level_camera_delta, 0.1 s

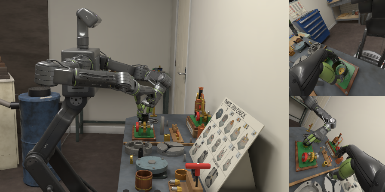R 20 344 1393, 26 91 31, 59 -41 70, 59, tips 15 10 125, 24 84 126, 7 84 125, -10 40 66, -21 39 60. L 7 458 1648, -21 96 16, 56 -2 83, 52, tips 16 -12 124, 24 -78 125, 6 -79 125, -10 -43 56, -22 -42 51. Base. Camera 546, 1 21 98, 100 -3 0

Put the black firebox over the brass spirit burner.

R500500500500500500499t500500500i500501500m500501500r500500499l500500500 L501502502499495498485t501488499i500506499m500505499r500500500l501501501 B500500500
